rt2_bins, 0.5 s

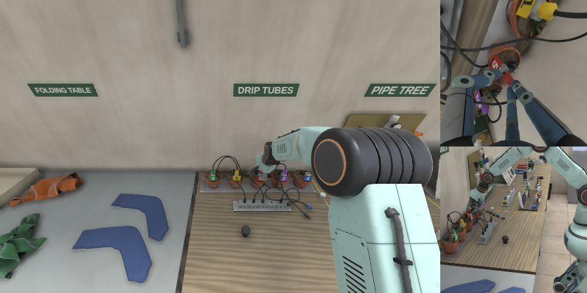R 669 5 988, 55 0 -83, 83 1 55, 27, tips 0 -34 147, -6 6 150, -21 7 150. Base. Camera 59 210 1550, 82 0 -57, 0 -100 0

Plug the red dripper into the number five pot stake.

0 130 128 130 128 193 129 235 128 128 128 128 129 127 128 128 128 128 128 128
